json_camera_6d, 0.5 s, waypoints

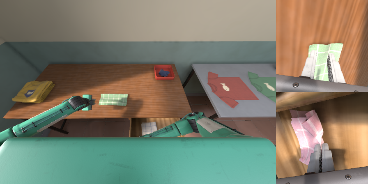R 165 433 738, 67 44 60, -74 38 55, 3. L -366 82 769, 0 7 100, 0 -100 7, 22. Base. Head 0 54. Camera 1538, 0 -58 -81
{"right": {"position": [0.165, 0.433, 0.738], "rotation": [-0.008, 0.813, -0.582, -0.742, 0.385, 0.549], "gripper": 0.003}, "left": {"position": [-0.366, 0.082, 0.769], "rotation": [-1.000, -0.001, 0.004, 0.001, -0.998, 0.065], "gripper": 0.022}, "base": [0.000, 0.000, 0.000], "head": [0.001, 0.948]}

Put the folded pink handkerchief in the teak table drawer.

{"right": {"position": [0.167, 0.432, 0.733], "rotation": [-0.008, 0.813, -0.582, -0.742, 0.385, 0.549], "gripper": 0.016}, "left": {"position": [-0.366, 0.082, 0.769], "rotation": [-1.000, -0.001, 0.004, 0.001, -0.998, 0.065], "gripper": 0.022}, "base": [0.000, 0.000, 0.000], "head": [0.000, 0.949]}
